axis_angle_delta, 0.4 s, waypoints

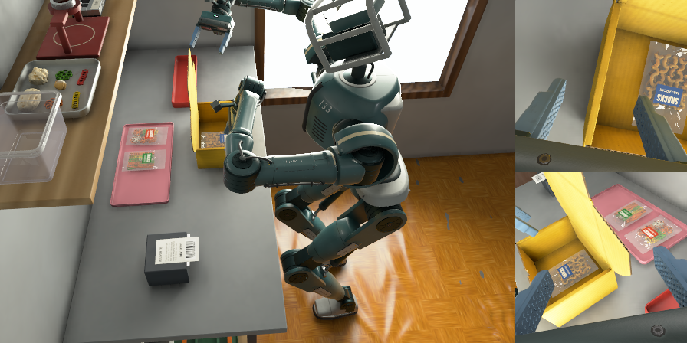R 448 -367 252, 38 80 -46, 91 -42 1, 97. L 391 -39 127, 36 0 -93, 0 -100 1, 67. Base. Camera 373 991 1117, -5 -67 -74, -100 7 0

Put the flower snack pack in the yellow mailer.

right position: 0.0 0.0 0.0; rotation: -0.56 0.00 -0.83 0.2
left position: 0.0 -0.1 0.0; rotation: -0.52 0.43 -0.74 0.4; gripper: 6.1
base: 0.0 0.0 0.0
